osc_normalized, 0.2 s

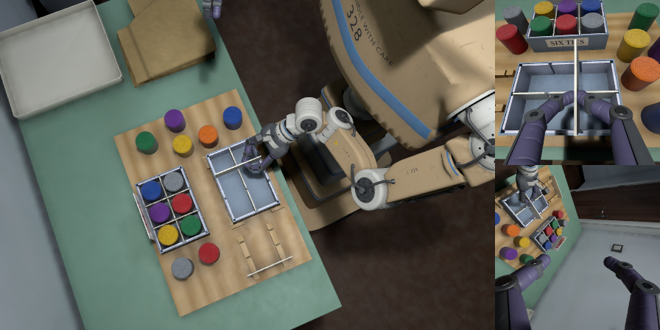R 344 -218 496, 49 70 -53, 34 41 85, 71, tips 0 -44 146, 0 43 147. L 382 8 114, 71 -1 -70, -4 -100 -3, 0, tips 0 5 145, 0 -8 146. Base. Camera 510 270 1315, -10 -20 -97, -89 45 0

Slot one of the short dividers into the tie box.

[0.002, 0.004, 0.000, 0.000, 0.000, 0.000, -0.14, 0.000, 0.000, 0.000, 0.000, 0.000, 0.000, -0.001, -0.013, -0.001, 0.000, 0.000, 0.000, 1.00, 0.000, 0.000, 0.000, 0.000, 0.000, 0.000, 0.000, 0.000, 0.000]
